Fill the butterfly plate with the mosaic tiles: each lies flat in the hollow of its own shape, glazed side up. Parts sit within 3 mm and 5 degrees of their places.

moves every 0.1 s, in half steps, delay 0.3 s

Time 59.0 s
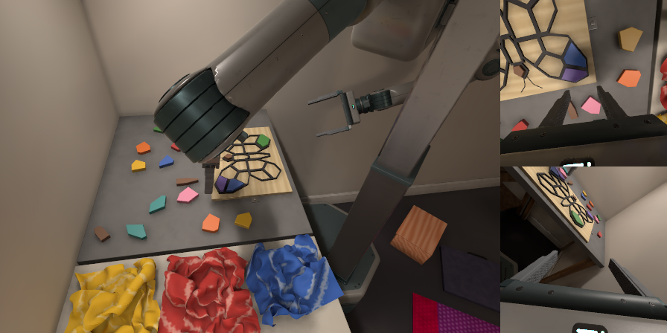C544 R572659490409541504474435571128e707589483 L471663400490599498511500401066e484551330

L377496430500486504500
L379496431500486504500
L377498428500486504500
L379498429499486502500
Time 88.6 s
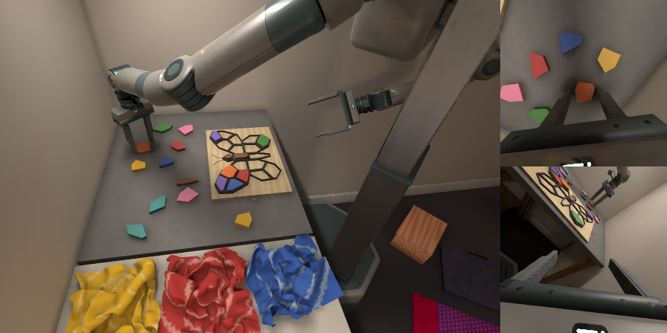C544 R572659491409541504474435571128e707589483 L407669453501600500433500426064e468576400

L498516499
hold
L502502501
L503498499499498502500
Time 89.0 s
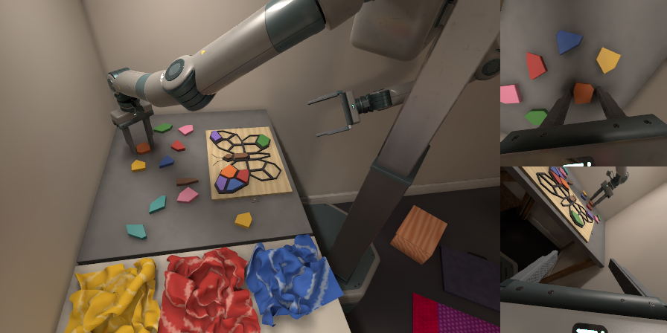C544 R572659491409541504474435571128e707589483 L407672452501600500433501425064e468577401

L503498499499498502482
hold
hold
hold
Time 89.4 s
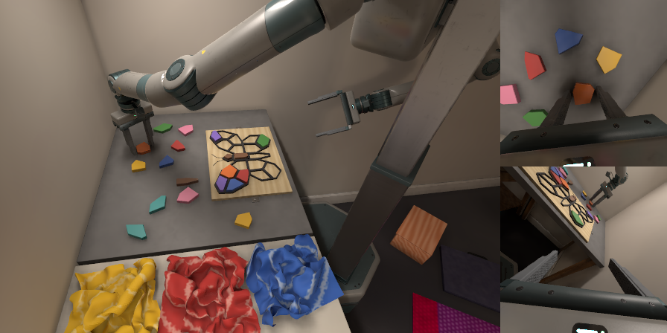C544 R572659491409541504474435571128e707589483 L407673452501600500434500425062e469577402

L502498501500500500493
L502498501500500500504
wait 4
L503476499
L504454500500504500500e489484472
L521436501502522501500e487480448
L544434504502544501500
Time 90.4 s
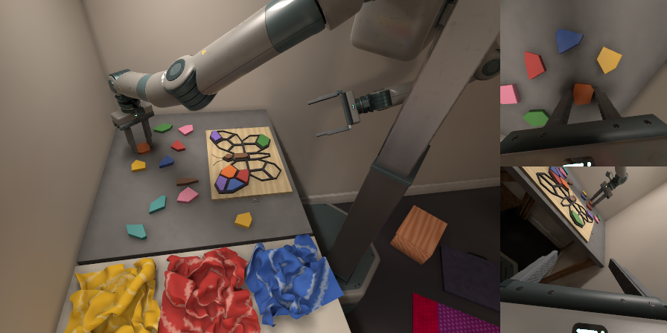C544 R572659491409541504474435571128e707589483 L407673452500600500434500425052e469577402

L573450506500574500500
L595470508501598498500
L609486511499614497500
L615496511499622497500
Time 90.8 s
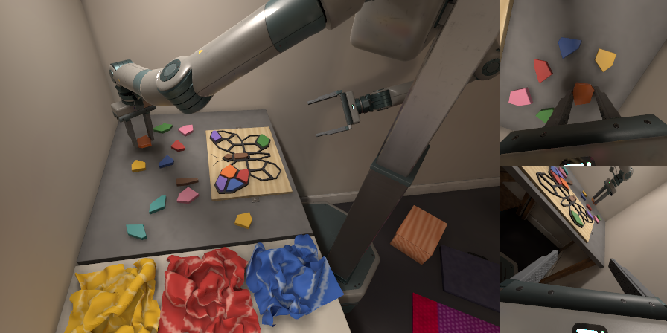C544 R572659491409541504474435571128e707589483 L410664453499600500424500435052e467575395

L615498513501624498500
L615498511501624498500
L615498511501624498500
L617496514501622498500
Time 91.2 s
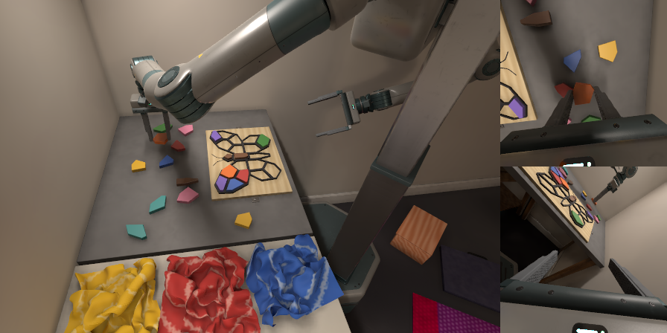C544 R572659491409541504474435571128e707589483 L427661454500600500400500492052e468574384

L617498514500622500500e496488483
L615498511500622500500
L615498511500624500500
L615498511501624498500
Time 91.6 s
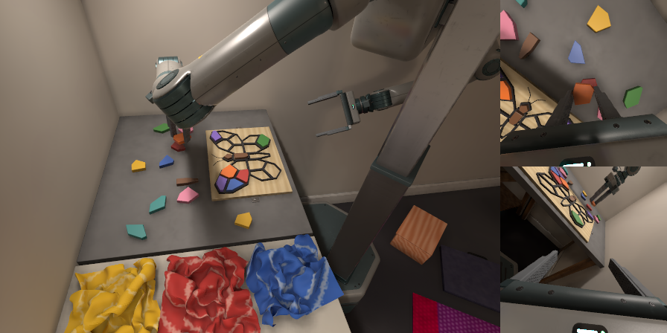C544 R572659491409541504474435571128e707589483 L445661456500600500418500557052e469573378

L615498511499624497500
L613498512499620497500
L603498511500608500500
L586502509500592500500
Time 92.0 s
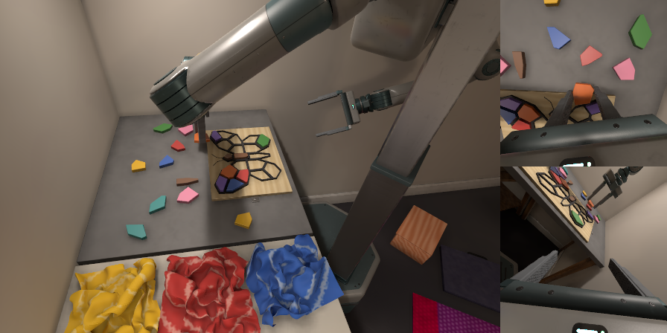C544 R572659491409541504474435571128e707589483 L463661458499600500473500596052e468571377

L566510506501568498500
L545516504501546498500
L526518504501528498500
L515514501
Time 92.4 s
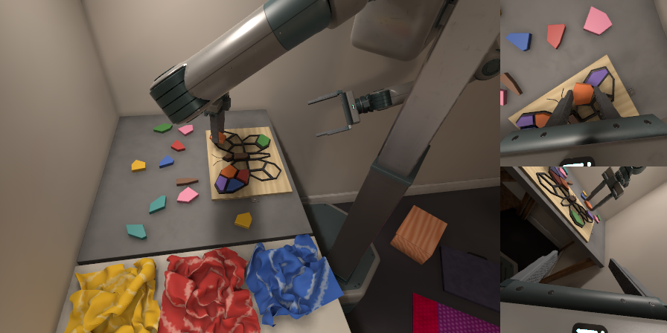C544 R572659491409541504474435571128e707589483 L479662460500600500532500595052e468571379

L506508500500506500500
hold
L503500499
hold
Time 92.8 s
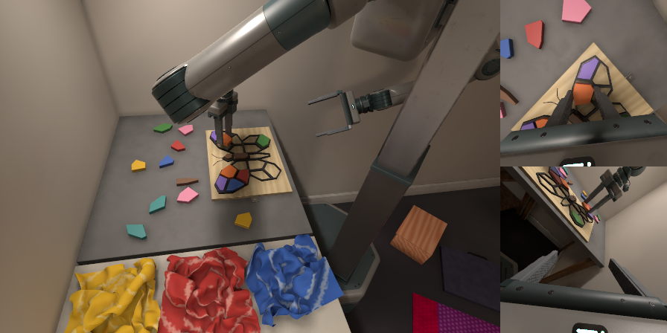C544 R572659491409541504474435571128e707589483 L483665461501600500547499588052e468573381

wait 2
L500510500
L500520500
L500526500
L502524501
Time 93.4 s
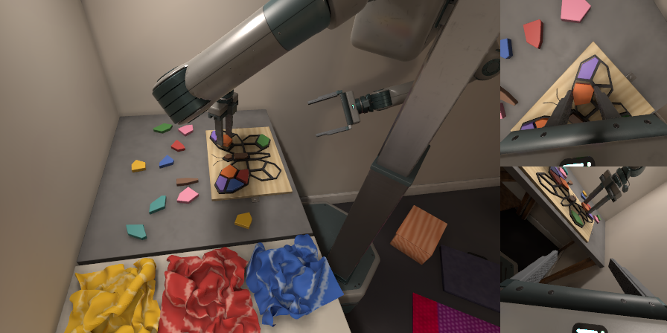C544 R572659491409541504474435571128e707589483 L483665461501600500547500588052e468573381

hold
hold
hold
L503502499500500500510
